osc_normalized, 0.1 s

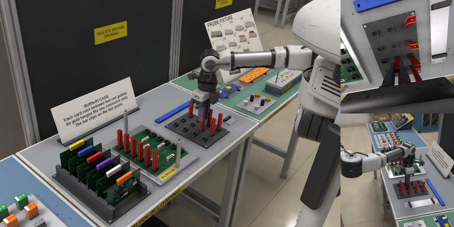R 694 -37 66, 0 0 -100, 27 -96 0, 14. Base. Camera -121 686 737, 70 -49 -52, -55 -83 5

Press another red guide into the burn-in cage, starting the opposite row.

[0.006, 0.018, 0.055, 0.000, 0.000, 0.000, 1.00, 0.000, 0.000, 0.000]
